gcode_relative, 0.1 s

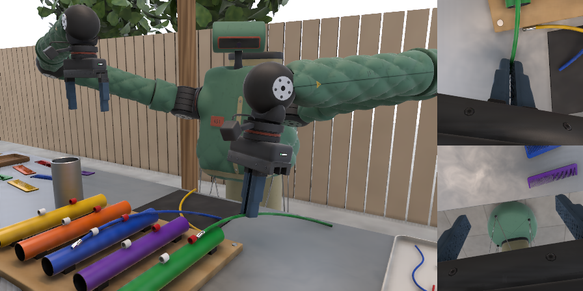R 697 -136 1053, 0 0 -100, 0 -100 0, 110. L 811 377 904, 16 -8 -98, -46 -89 0, 4. Camera 1313 587 1127, -86 -46 -20, -47 88 0

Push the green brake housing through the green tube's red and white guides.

T2 G91 G1 X0.7 Y-1.1 Z-0.2 A0.0 B0.0 C0.0 S0.1
